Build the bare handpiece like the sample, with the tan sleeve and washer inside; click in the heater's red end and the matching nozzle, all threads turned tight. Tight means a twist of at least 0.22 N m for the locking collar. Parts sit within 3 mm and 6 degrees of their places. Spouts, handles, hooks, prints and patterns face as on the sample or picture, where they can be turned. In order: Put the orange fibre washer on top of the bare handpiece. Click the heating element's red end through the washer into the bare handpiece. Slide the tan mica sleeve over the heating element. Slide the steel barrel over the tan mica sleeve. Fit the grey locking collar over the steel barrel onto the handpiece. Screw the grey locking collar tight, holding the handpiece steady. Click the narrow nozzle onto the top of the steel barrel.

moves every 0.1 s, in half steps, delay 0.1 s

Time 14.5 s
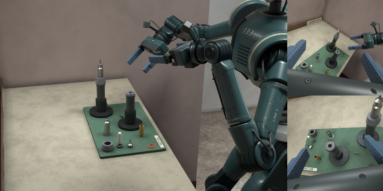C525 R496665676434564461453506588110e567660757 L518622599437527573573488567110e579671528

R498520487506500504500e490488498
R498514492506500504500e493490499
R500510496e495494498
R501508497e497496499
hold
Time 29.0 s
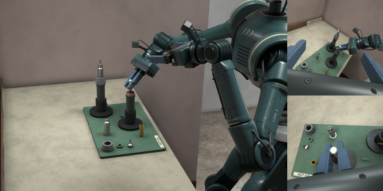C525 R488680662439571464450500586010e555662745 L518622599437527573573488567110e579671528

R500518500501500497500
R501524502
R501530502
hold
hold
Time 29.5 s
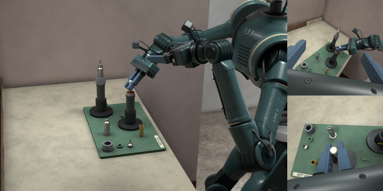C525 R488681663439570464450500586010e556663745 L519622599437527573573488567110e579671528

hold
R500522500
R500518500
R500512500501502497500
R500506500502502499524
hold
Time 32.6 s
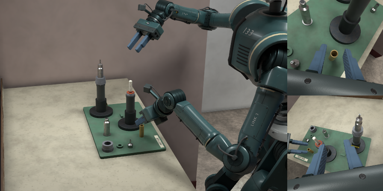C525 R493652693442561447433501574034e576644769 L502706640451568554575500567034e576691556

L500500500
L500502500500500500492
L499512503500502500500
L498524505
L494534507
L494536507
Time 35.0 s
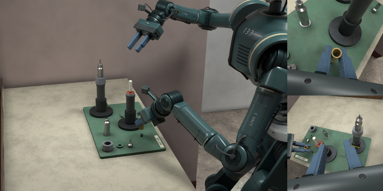C525 R493652693442561447433501574034e576644769 L500705642451568555575500566016e575692558

L491394518
L486390527
L482392533
L478398543
L476408547
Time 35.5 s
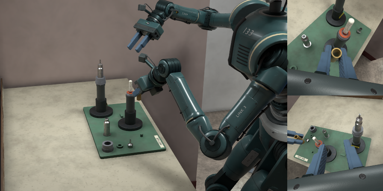C525 R493652693442561447433501574034e576644769 L497678648452568555575500566016e559685565

L484442532
hold
L500500500
hold
L499500503
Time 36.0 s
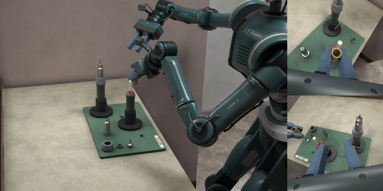C525 R493652693442561447433501574034e576644769 L495668654452568555575500566016e549678573

L492492515
L483484530e483490535
L479486541
L480494543
L486504531
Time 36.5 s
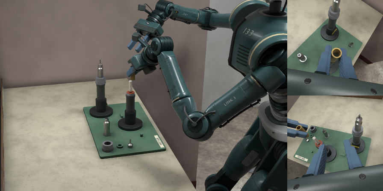C525 R493652693442561447433501574034e576644769 L491665660452568555575500566016e547676579

L492514515
L496512506
hold
hold
hold
L501504497502500499509
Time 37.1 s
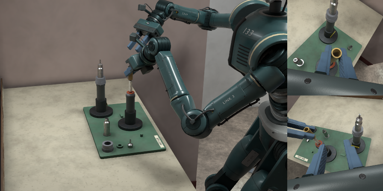C525 R493652693442561446433501574034e576644769 L490667664452568555575500566016e546676582

L501508497
L500512500
L501516502
L500512500
hold
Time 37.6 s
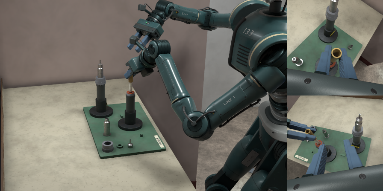C525 R493652693442561446433501574034e576644769 L490670664452568555575499566017e547677581

hold
hold
L500518500499500503500
L501534502
L500544500498500501500
L500540500
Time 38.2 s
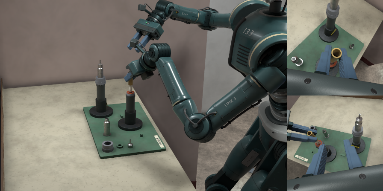C525 R493652693442561446433501574034e576644769 L490674664451568555575500566017e549679580

L500528500
L500518500
L500510500
L500506500500500500522
hold
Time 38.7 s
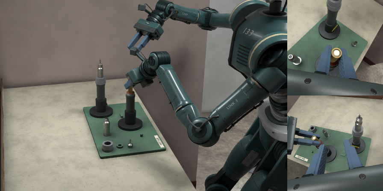C525 R493652693442561446433501574034e576644769 L490680664451568555575501566017e551681579

hold
hold
hold
hold
L516496482
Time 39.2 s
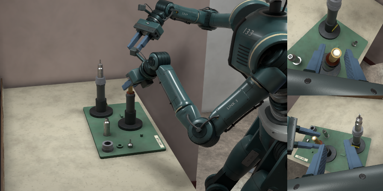C525 R493652693442561446433501574034e576644769 L490681663451568555575501566039e551681579

L529492462500498500500
L527494445503496501500
L516500440e529514453
R500500500 L492514440501496502500
L465526446501496502500
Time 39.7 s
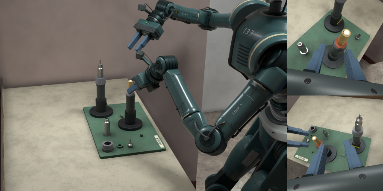C525 R493652693442561446433501574034e576644769 L494680652450567555574500567039e556684570

L440540453503494501500
L424552461503494501500
L419560474503494501500
L423562483502494504500
L445554495502496504500
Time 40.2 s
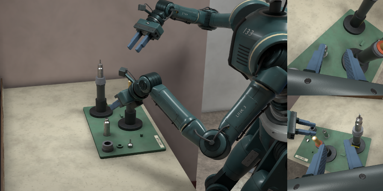C525 R493652693442561447433501574034e576644769 L477692642446565553570500571039e558684565

L467544500501496502500
L486524502
L496510502
hold
hold
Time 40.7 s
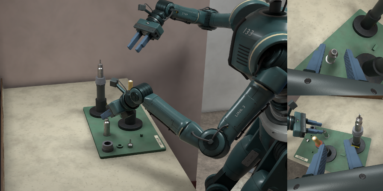C525 R493652693442561447433501574034e576644769 L471700641444564552569500573039e558685567

L495518504500500500493
L491538509
L490550511
L490550511501502502500
L489546510
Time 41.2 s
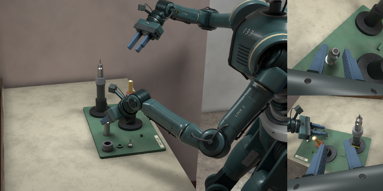C525 R493652693442561447433501574034e576644769 L469708643444564552569500573032e559686569

L490538507
L495520504
hold
hold
L500500500500498500487
hold
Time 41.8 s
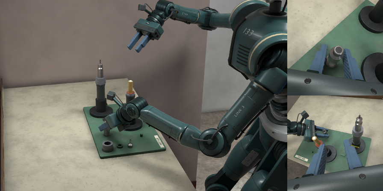C525 R493652693442561446433501574034e576644769 L468714644444564553569500572032e559687571

hold
hold
hold
L500500500500502500495
hold
L500500500500500500500
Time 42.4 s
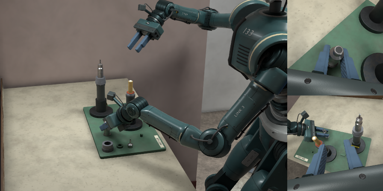C525 R493652693442561446433501574034e576644769 L468714645444564553569500572022e559687572

hold
hold
L501474502
L501446502500502500500
L504416505500504500500
L511402508500506500500
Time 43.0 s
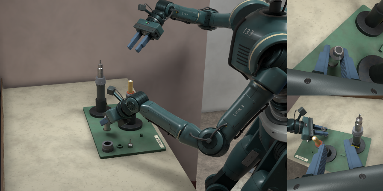C525 R493652693442561446433501574034e576644769 L468707645445564553570500572022e558686571

L516394515500508500500e472476502
L520394519500508500500
L528396527500506500500
L533398533500506500500
L540404538502506499500
